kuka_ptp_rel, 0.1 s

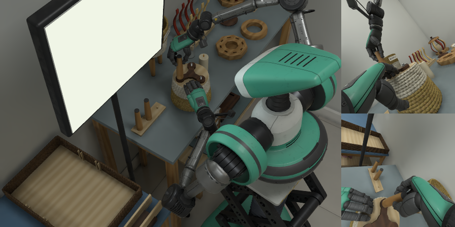R joints 145 28 -145 99 -37 28 166, 534 -76 247, -1 1 -100, 69 72 0, 15, tips 14 33 123, 21 63 125, 4 63 125, -12 59 122, -27 62 109. L joints 28 32 -67 121 138 44 -102, 442 -78 115, 64 -41 -65, -59 28 -76, 78, tips 15 0 124, 22 -93 126, 4 -94 125, -13 -94 122, -28 -95 107. Torso joints 275. Base. Camera -351 832 1506, 45 -43 -78, -72 -69 -4

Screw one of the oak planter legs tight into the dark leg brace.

R: PTP_REL {A1 -0.08, A2 0.12, A3 0.16, A4 -0.02, A5 -0.03, A6 0.20, A7 -0.36}
R: GRIP(0.4)
R: SET_thumb({thumb_x -2.0, thumb_y -9.5, thumb_z 5.0})
R: SET_index({index_x 0.5, index_y 5.6, index_z 2.5})
R: SET_middle({middle_x -0.5, middle_y 3.1, middle_z 1.1})
L: GRIP(63.3)
